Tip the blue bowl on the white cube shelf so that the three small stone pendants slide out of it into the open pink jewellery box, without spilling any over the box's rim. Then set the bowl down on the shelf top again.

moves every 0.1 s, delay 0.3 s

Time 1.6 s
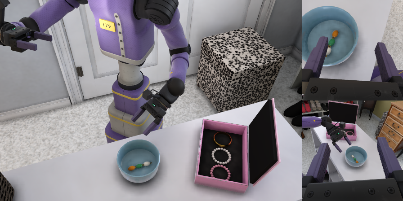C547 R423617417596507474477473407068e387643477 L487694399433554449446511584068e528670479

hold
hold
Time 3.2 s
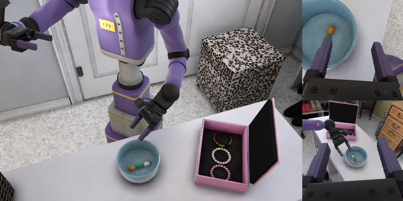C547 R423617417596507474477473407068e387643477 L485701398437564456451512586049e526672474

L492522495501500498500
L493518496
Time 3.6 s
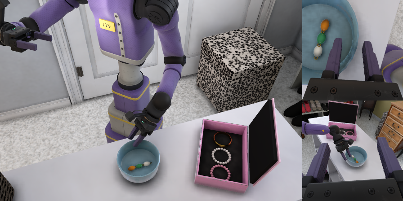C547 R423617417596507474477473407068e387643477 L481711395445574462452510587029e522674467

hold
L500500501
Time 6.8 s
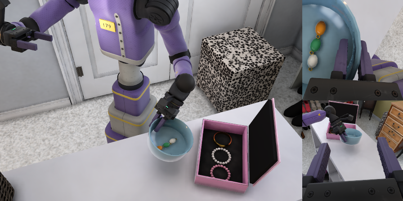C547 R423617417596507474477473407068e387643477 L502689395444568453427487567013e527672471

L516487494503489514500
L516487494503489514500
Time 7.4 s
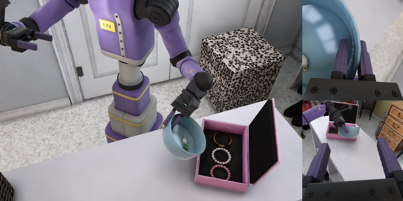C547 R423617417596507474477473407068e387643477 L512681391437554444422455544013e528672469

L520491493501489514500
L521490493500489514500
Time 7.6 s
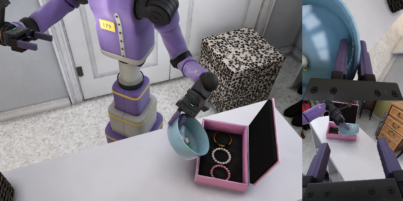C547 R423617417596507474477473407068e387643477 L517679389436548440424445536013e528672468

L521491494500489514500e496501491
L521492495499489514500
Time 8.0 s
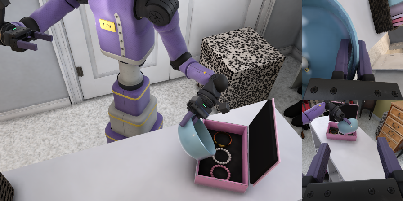C547 R423617417596507474477473407068e387643477 L526675385438535430434428523011e528672466

L521497497498489515500
L520498499497489514500
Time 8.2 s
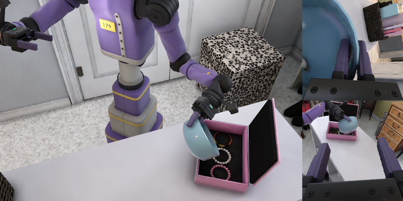C547 R424617417596507474477473407068e387643477 L530674383440528425441421518011e527672464

L519500501495489513500
L518501502494489513500
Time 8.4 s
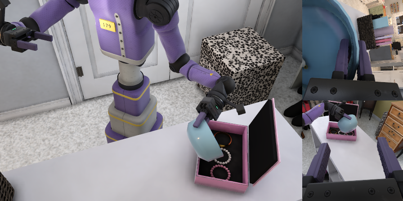C547 R423617417596507474477473407068e387643477 L536673382444520419449415514011e526673463

L517501503494489514500
L517501504494489514500
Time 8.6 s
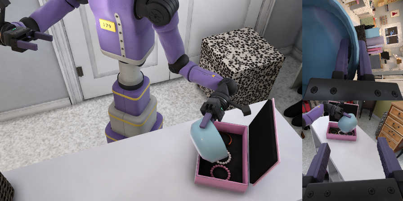C547 R424617417596507474477473407068e387643477 L540673382449512415458410512011e525673462

L516500506493489513500
L516498508492490513500
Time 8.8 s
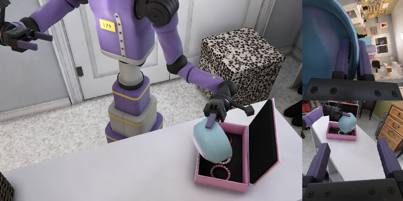C547 R424617417596507474477473407068e387643477 L544673382456503410466407513011e523673462

L515498509492490513500
L515498510491490513500
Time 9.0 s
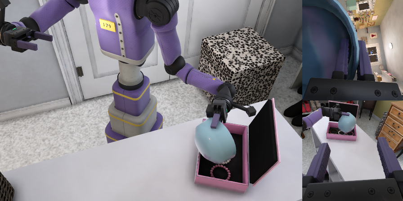C547 R423617417596507474477473407068e387643477 L548674382464494407476404515011e521674461

L514498512490490513500e488502492
L514498513490491513500
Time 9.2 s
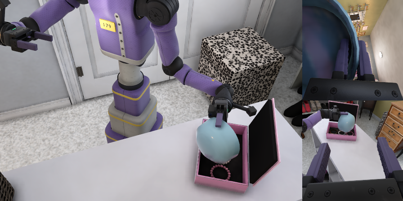C547 R423617417596507474477473407068e387643477 L552674384473486405484403519011e519674461

L513500514489491513500
L512501515488491512500
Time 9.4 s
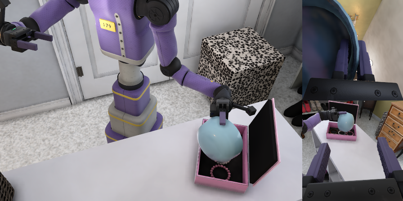C547 R424617417596507474477473407068e387643477 L556674386482477404492403525011e517675460

L512502516487492512500
L511503516487493512500
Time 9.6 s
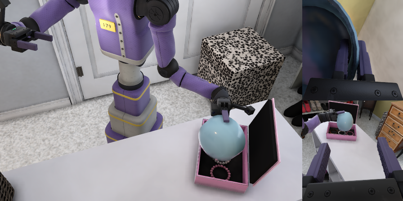C547 R423617417596507474477473407068e387643477 L559674388492469405499405531011e515675459

L509505516488494510500
L507505514489495509500
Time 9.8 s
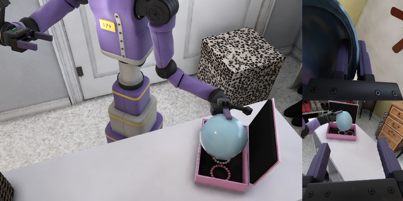C547 R424617417596507474477473407068e387643477 L562674392502460408505408540011e513675458

L506503511491496508500
L504502509492497506500
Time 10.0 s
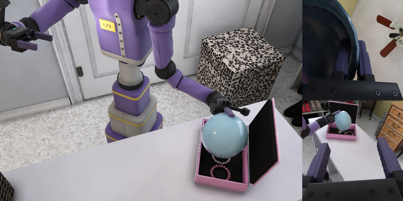C547 R424617417596507474477473407068e387643477 L565675395511452413511414549011e512675456

L502500505
L501499502
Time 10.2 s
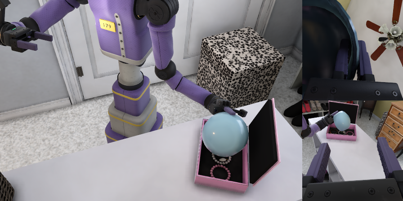C547 R424617417596507474477473407068e387643477 L566677398518446418514419556011e513675455

hold
hold
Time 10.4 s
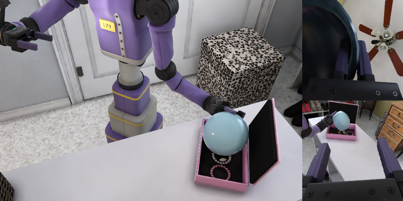C547 R423617417596507474477473407068e387643477 L567678400523443421517423561011e513675455

hold
hold
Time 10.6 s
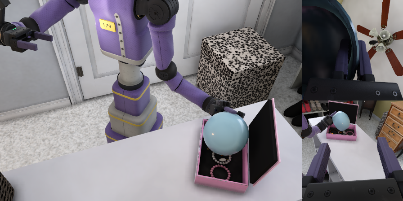C547 R423617417596507474477473407068e387643477 L568678400523442422517423562011e513675454

hold
L499497501
hold
L499498502
hold
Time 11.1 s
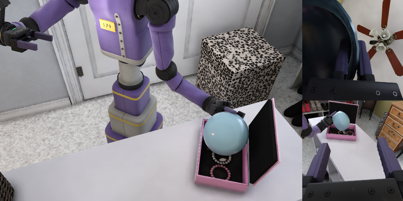C547 R423617417596507474477473407068e387643477 L568678400523442422517423561011e513675455

hold
L498496497502501498500
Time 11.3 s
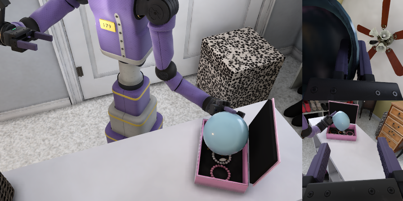C547 R423617417596507474477473407068e387643477 L567678400523442422517423562011e513675455

L495493493505503495500
L492491489508504492500
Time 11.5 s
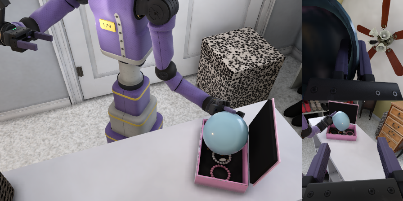C547 R423617417596507474477473407068e387643477 L567678401523442422517423561011e513675455

L490490486511506490500
L488490484513508488500e501500503
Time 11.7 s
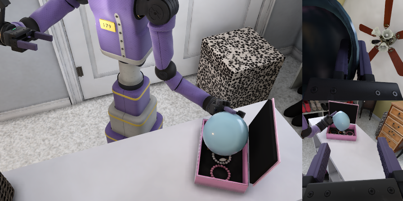C547 R424617417596507474477473407068e387643477 L567678399521445419515420559011e513675455

L486492483513509486500e504500502
L484494484512510486500e507500503
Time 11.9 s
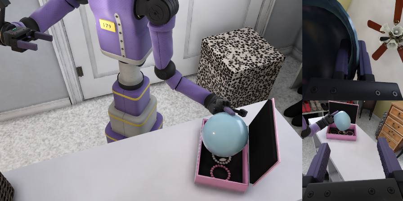C547 R424617417596507474477473407068e387643477 L565676396514450414512415552011e512675456

L483495485512511486500e509500504
L482496487512512484500e511499504
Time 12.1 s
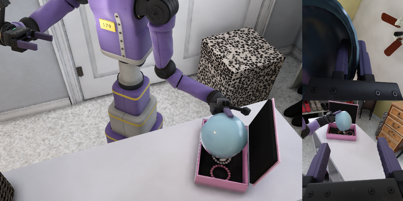C547 R423617417596507474477473407068e387643477 L562674392503459409506409541011e512675457

L481498489511512484500
L480499491509513484500
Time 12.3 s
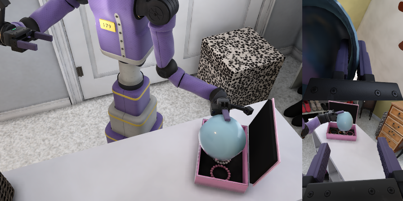C547 R423617417596507474477473407068e387643477 L558674388492469405499405531011e514675458

L479499493509513484500
L478497496508513484500
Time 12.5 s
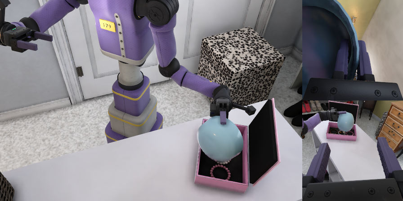C547 R424617417596507474477473407068e387643477 L554673385479480404489403522011e516675460

L478495499507514483500
L477495501506514482500
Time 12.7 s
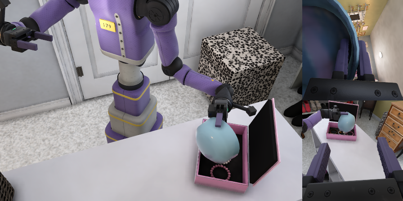C547 R424617417596507474477473407068e387643477 L550674383468491406479404516011e519674460

L475496503505514482500
L474498505503514482500
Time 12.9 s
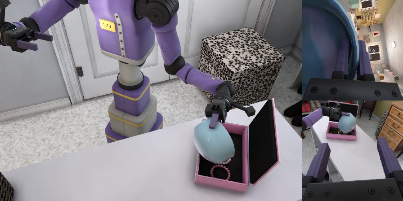C547 R424617417596507474477473407068e387643477 L545673382458502409469406512011e522674462

L473500507502514482500e503499501
L473502508501513482500
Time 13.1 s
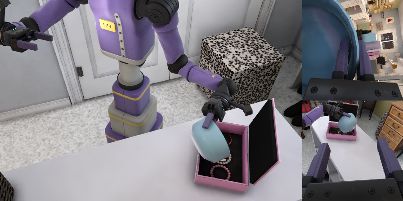C547 R424617417596507474477473407068e387643477 L540673382450513415457411512011e525673463

L473505509500513482500
L473507511499514481500
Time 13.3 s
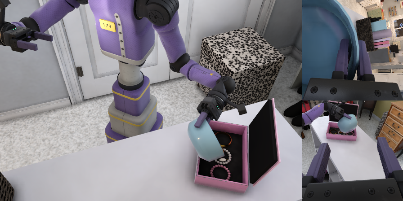C547 R424617417596507474477473407068e387643477 L534673383443523421446417514011e527673464

L475508512498514481500
L476509512498514482500
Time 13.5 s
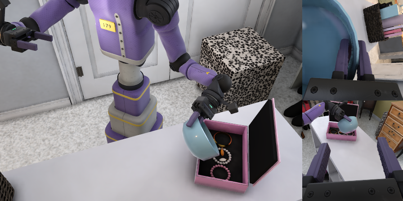C547 R423617417596507474477473407068e387643477 L528674384440532427437425519011e527673464

L477509512498514481500
L479509512497513481500
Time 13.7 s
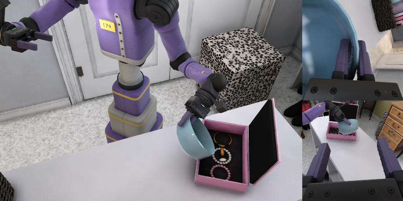C547 R423617417596507474477473407068e387643477 L522676386438541433429435527011e527672466

L480510512496513481500
L481512511496514481500
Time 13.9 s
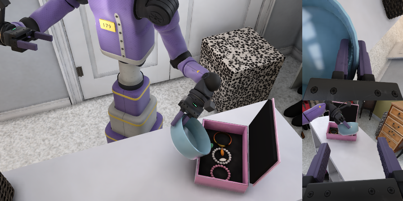C547 R423617417596507474477473407068e387643477 L516679389437549439424446535011e528672468

L482512509496514482500e500500499
L483513508496513482500
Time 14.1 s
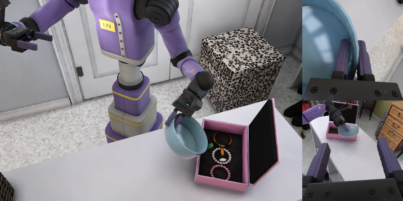C547 R423617417596507474477473407068e387643477 L512681391439557444421458544011e528672469

L482513507496514482500
L480513506496515483500
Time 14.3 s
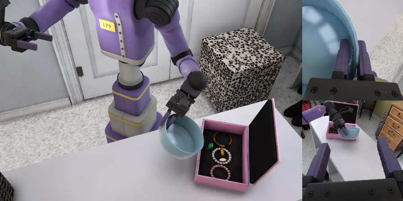C547 R423617417596507474477473407068e387643477 L507685393442564449421471554011e529671470

L477514504496516484500
L470518502496517485500
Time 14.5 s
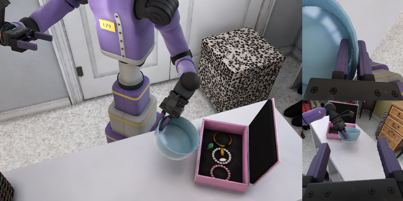C547 R423617417596507474477473407068e387643477 L503688394446570453424484563011e529671470

L464522499496517487500
L463526498497513491500
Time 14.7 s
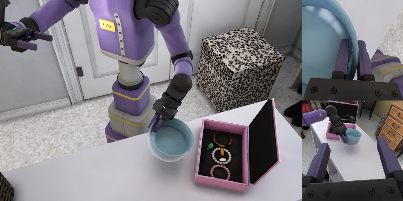C547 R423617417596507474477473407068e387643477 L498692395450576458431494572011e529671469

L467529497498510495500e479506488
L479526499499506498500
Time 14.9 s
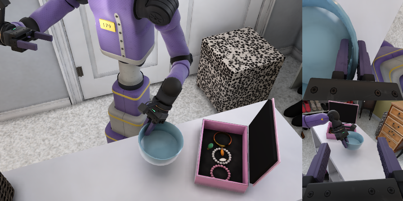C547 R423617417596507474477473407068e387643477 L491697395453580462441503581011e529672466

L491520500499502500500
R501499502 L498510501499500500500
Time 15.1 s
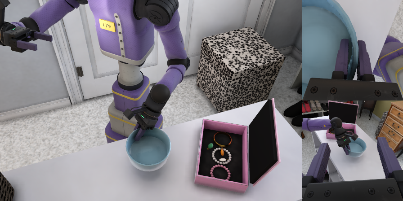C547 R423617417596507474477473407068e387643477 L483703394454582466450507586011e526673463

hold
hold
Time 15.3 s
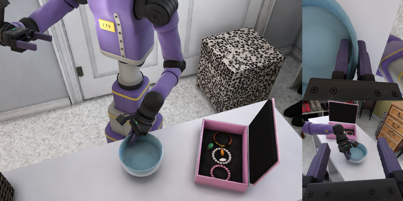C547 R423617417596507474477473407068e387643477 L479709394453582468453508588011e522674461

hold
hold
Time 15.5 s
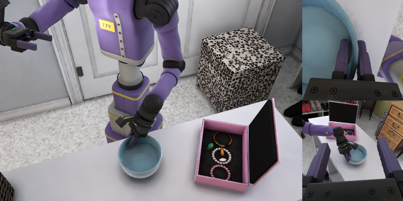C547 R423617417596507474477473407068e387643477 L479711394453582468453508588011e521674461

L501498501498500499500
L501501501
L501506501498500500500
L500509501498500501500
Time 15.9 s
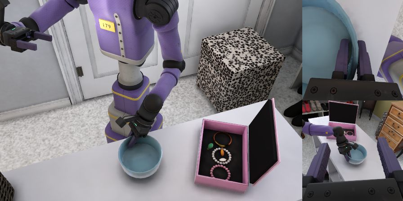C547 R423617417596507474477473407068e387643477 L479711394453582468453508588011e521674461

L500510501498500501500
L501508501
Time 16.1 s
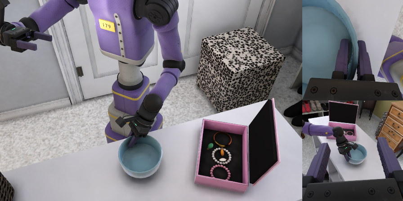C547 R423617417596507474477473407068e387643477 L479712394454582467453509588011e521674462

L501505501498500500500
L501503501
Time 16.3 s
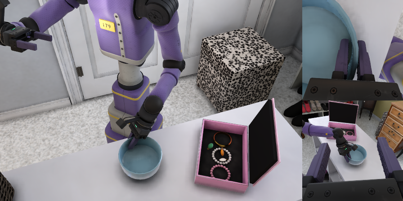C547 R423617417596507474477473407068e387643477 L479714393453581466453509588011e521674462

L501502501
L501501501500500500500
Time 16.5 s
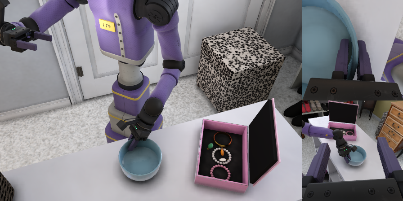C547 R423617417596507474477473407068e387643477 L479717393452581466453509588011e521674462

hold
hold
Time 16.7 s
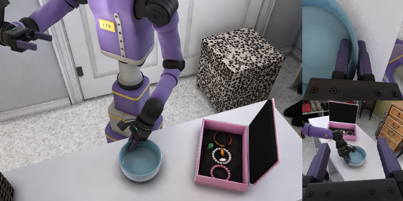C547 R423617417596507474477473407068e387643477 L479717393452581465453510588011e521674463

L501498501499500500500
hold
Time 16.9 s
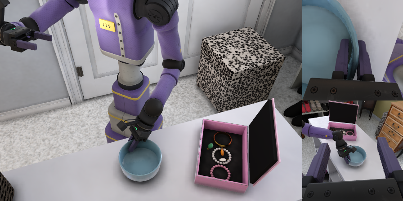C547 R423617417596507474477472407068e387643477 L479718394453581465453511588011e521674462

hold
hold
L500500500500500500517
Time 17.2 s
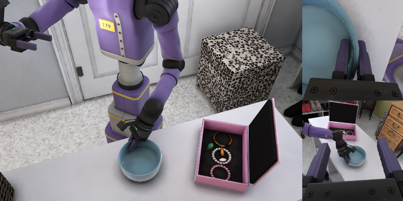C547 R423617417596507474477473407068e387643477 L479718394453581465453511588011e521674463

hold
hold
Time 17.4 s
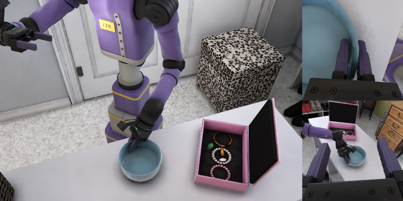C547 R423617417596507474477473407068e387643477 L479718394452581465453510588011e521674463

L501499501
L501499501
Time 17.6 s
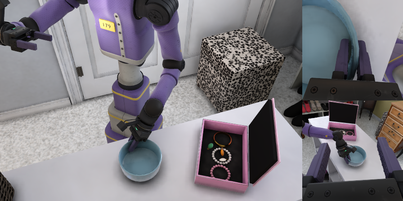C547 R423617417596507474477472407068e387643477 L479718393453581465453510588011e521674462

hold
hold
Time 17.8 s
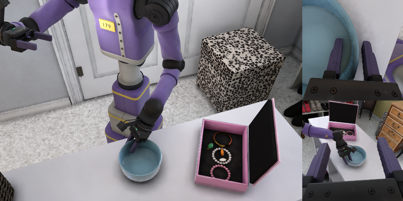C547 R423617417596507474477473407068e387643477 L479718393453581465453510588028e521674462

L502495502
L504489503500500501500
L506482505499500503500
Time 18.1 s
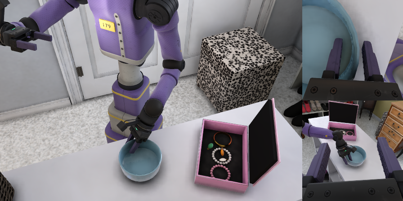C547 R423617417596507474477473407068e387643477 L479718393453581465453510588028e521674462

L509475507497500505540
L513468510495500507500
